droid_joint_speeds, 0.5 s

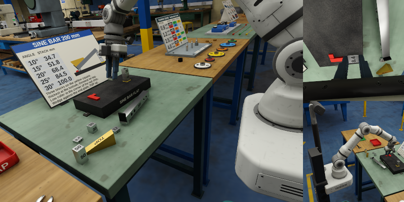R joints 8 37 89 22 56 -102, 657 -15 134, 5 31 -95, -99 16 0, 23. Torso joints 544. Base. Camera 174 554 389, 43 -77 -47, -89 -44 -10

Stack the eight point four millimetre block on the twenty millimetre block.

[0.33, 0.23, -0.54, -0.08, 0.39, -0.20, 1.00, 0.000, 0.000, 0.000, 0.000]
